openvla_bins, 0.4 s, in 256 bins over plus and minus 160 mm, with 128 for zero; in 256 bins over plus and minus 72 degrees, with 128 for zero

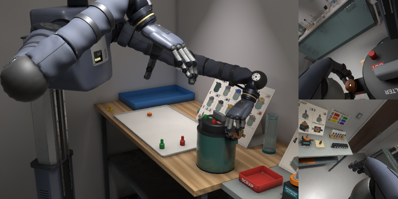R 51 -58 887, 1 95 31, 95 8 -30, 96, tips 15 -12 123, 21 106 124, 4 106 125, -13 107 122, -28 104 102. L 323 130 1351, 1 95 30, 77 -20 61, 19, tips 12 -30 124, 25 -65 126, 6 -63 125, -10 -43 56, -22 -42 51. Base. Camera 1578, -1 -95 -31

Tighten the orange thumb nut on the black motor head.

128 128 128 128 128 128 255 128 128 128 128 128 128 128 128 128 128 128 128 128 128 128 128 128 128 128 138 131 59 126 142 132 130 118 130 128 121 130 128 128 128 128 128 128 128 128 128
